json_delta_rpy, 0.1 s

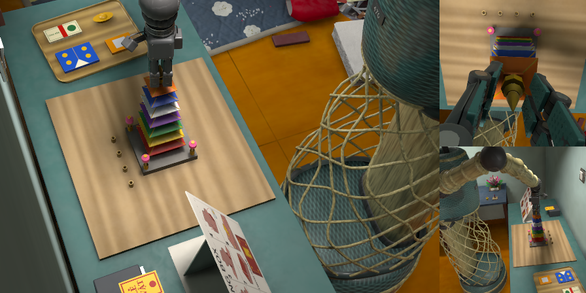R 667 -72 320, 1 1 -100, -9 -100 -1, 37. Camera 821 884 1478, -18 -52 -83, -97 22 7

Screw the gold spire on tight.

{"arm": {"position": {"x": 0.1, "y": -0.4, "z": -0.3}, "rotation": {"roll": -0.2, "pitch": -0.3, "yaw": 11.3}}}
